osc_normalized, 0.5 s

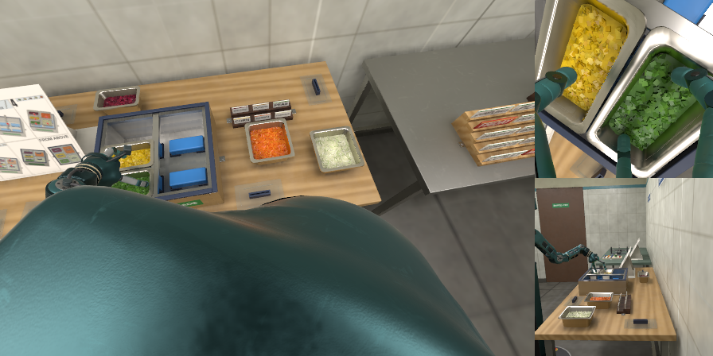R 123 569 121, 24 20 -95, -73 -60 -31, 116, tips 0 -67 153, 58 33 152, -57 33 153. Base. Camera 82 29 782, 35 20 -91, 49 -87 0

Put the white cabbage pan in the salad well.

[0.000, 0.000, 0.000, 0.000, 0.000, 0.000, -0.52, 0.000, 0.002, -0.001, -0.003, -0.004, -0.003, 0.002, -0.003, 0.001, 0.000, 0.000, 0.000]
